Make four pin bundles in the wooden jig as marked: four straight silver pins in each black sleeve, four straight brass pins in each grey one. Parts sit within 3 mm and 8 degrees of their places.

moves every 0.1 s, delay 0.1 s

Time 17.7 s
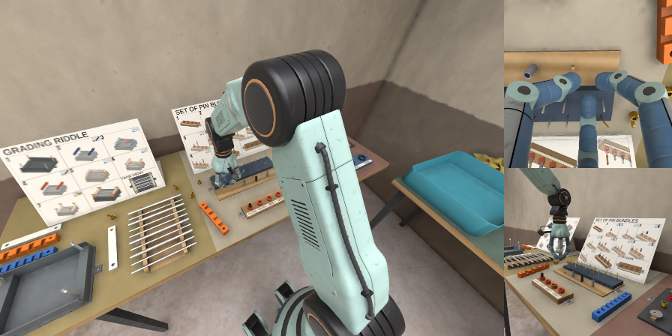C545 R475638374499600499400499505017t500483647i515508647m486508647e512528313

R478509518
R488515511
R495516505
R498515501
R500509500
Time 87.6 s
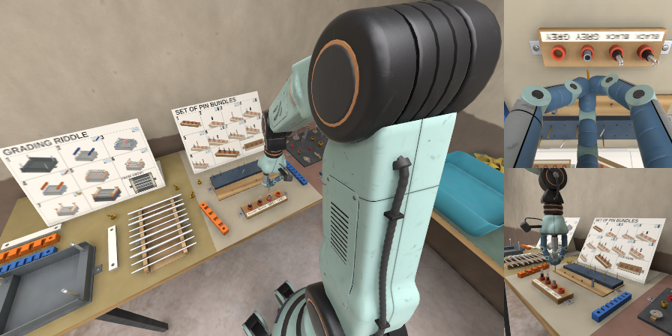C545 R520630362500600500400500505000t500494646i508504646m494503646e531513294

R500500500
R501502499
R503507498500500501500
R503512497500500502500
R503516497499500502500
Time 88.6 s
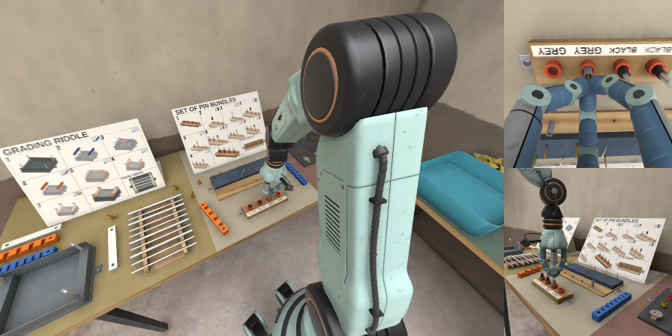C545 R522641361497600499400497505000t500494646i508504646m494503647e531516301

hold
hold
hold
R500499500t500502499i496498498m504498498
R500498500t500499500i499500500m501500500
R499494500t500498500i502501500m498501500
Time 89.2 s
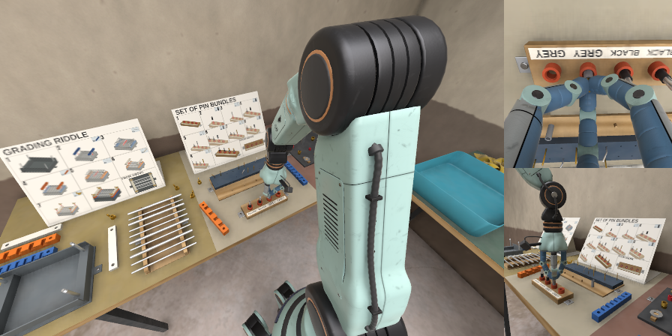C545 R522642361497600499400497505000t500493646i508504646m494503647e531516301

R498490501t500496500i504502500m496502500
R491489506500499500500t500494500i505503500m494504500
R482491511500498500500m495503500
R471496518500497499500i502501500
R462500522500497499500
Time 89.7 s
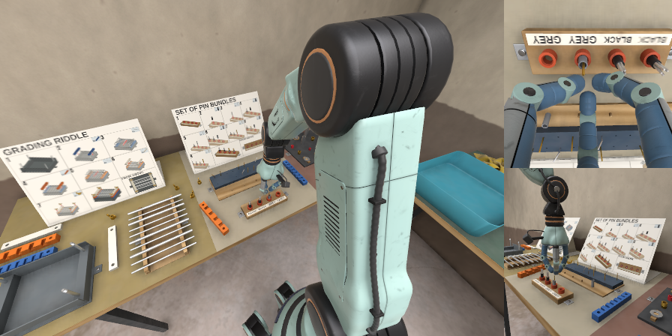C545 R516637364497600499400497503012t500487646i513507647m488507647e528517302

R456501526500496500500t500499500
R454500527501496500500
R454500527501496500500
R454500527501496500500
R455500528501495500500
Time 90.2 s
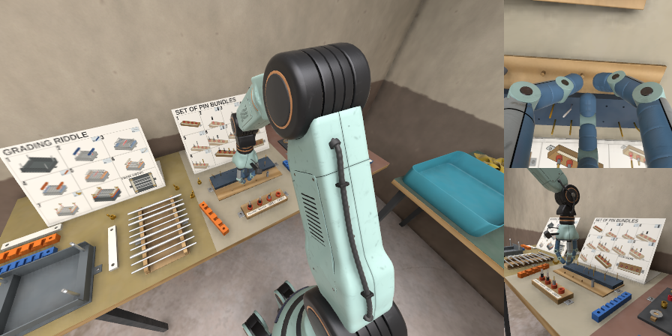C545 R492638379499600499400499496013t500485646i513507646m487507647e518526313

R455501527500495500500
R458501525500496500500
R464503522501496500500
R476509515
R486515508
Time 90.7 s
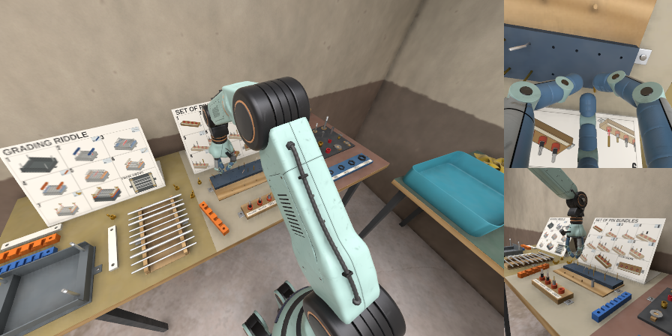C545 R471639392501600499401501488013t500485646i513507646m487507647e508540324

R494516504
R498514501
R500509500
hold
hold
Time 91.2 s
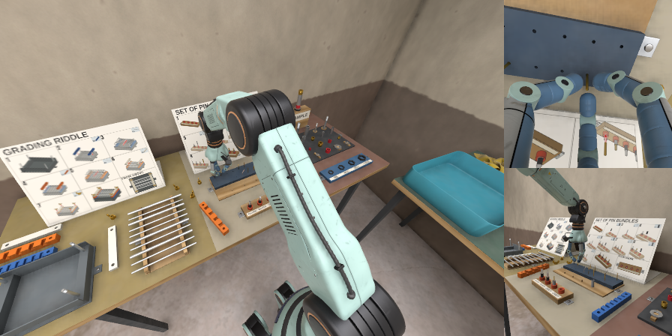C545 R468645394500600500401500488013t500485646i513507646m487507647e506543326

hold
Rt500504500i496498500m505497499
R501499500
Rt500504500i495498500m505497500
Rt500504500i495498500m504498500
Rt500504500i495498500m504498500
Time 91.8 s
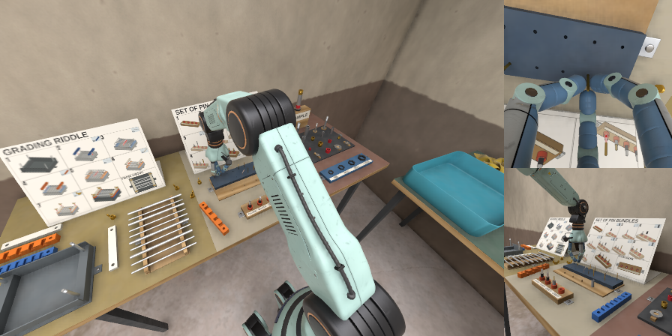C545 R469645394500600500401500488004t500490646i509505647m492505647e506543326

Rt500504500i495497500m504498500
Rt500501499i497498498m503498498
Rt500504497i493496495m507496495
Rt500505497
hold
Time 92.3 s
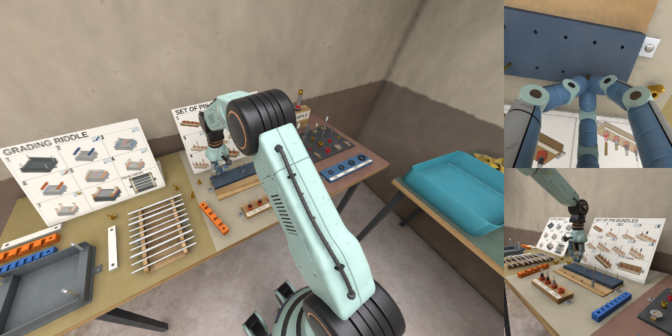C545 R469645394500600500401500488000t500492646i506504647m494503646e506543326

hold
hold
R500497500i494496496
R500492500
R501483499
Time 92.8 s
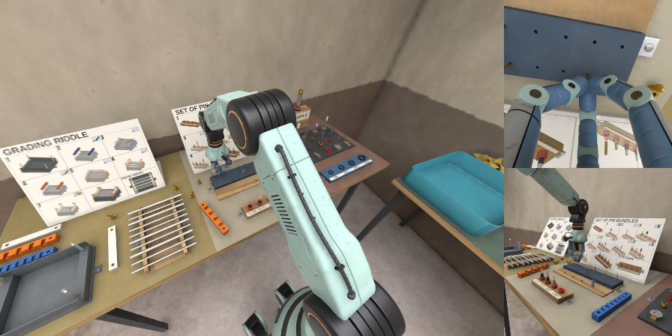C545 R469644393500600500401500488000t500492646i506504646m494503646e507542325

R502473498
R507468496
R514472492
R524481486500502500500
R533490480500504500500
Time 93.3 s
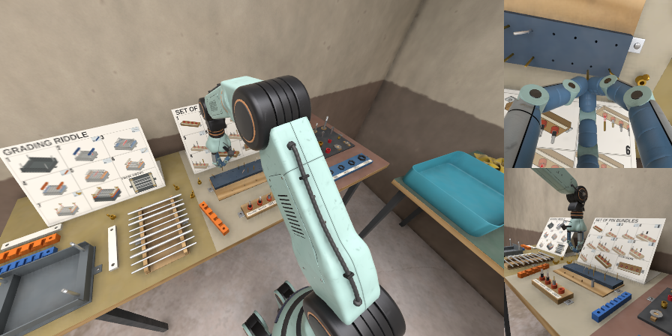C545 R475630390500600500401500489000t500492646i506504646m494503646e512533318

R540496476499505500500
R543499475499504499500
R543501475500504499500
R543501474500504499500
R544500474499504500500
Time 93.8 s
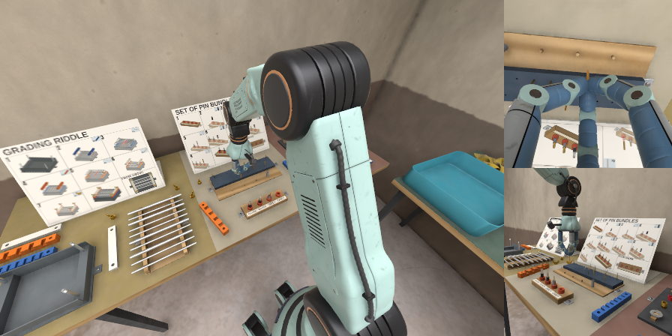C545 R497629376500600501400500497000t500492646i506504646m494503646e523520306

R544501475499504500500
R541501476500504499500
R536501478500504499500
R529500483499503499500
R520500489499502499500
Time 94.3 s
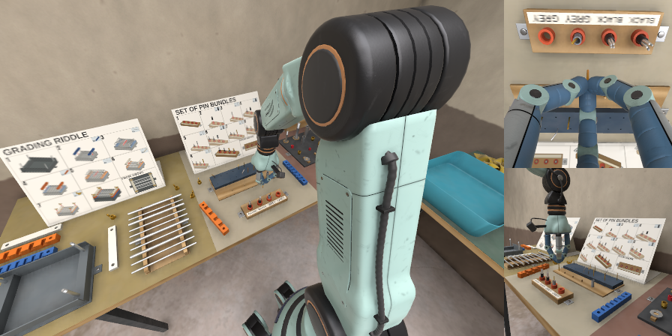C545 R518629364499600500400499504000t500492646i506504646m494503646e531513296

R510500495
R503501498
hold
R500500500
hold
R500500498
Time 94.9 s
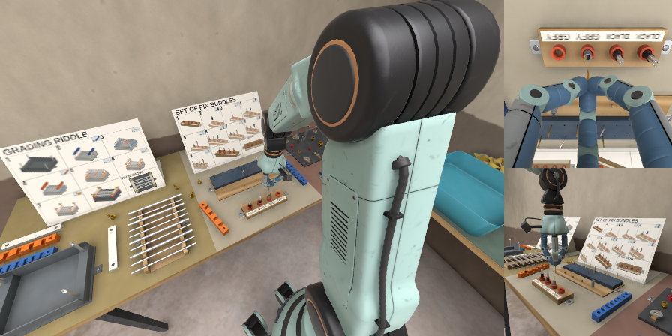C545 R520630362500600500400500505000t500492646i506504646m494503646e531513294

R500500495501500499500
R500503495502500499500
R500507497
R501510499
R501511500t500505497m505497497
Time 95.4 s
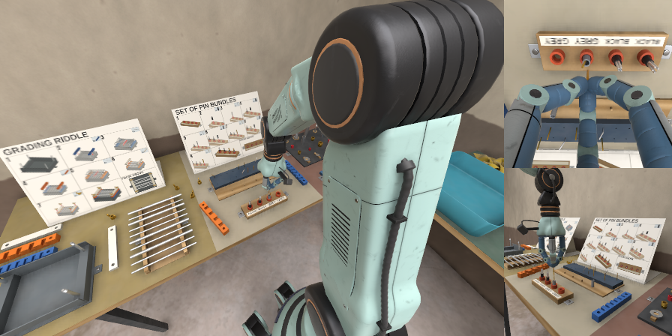C545 R521632360501600502400501505000t500492646i506504646m494503646e531513294

R501511500
R501510500
R500510500
R500510500
R500508500
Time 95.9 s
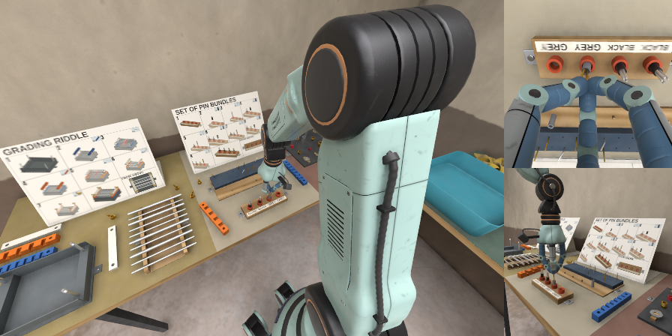C545 R521638360501600502400501505000t500492646i506504646m494503646e530514297

R500504500
hold
hold
Rt500503499i497498499m503498499
R500498500t500499500i499500500m501500500
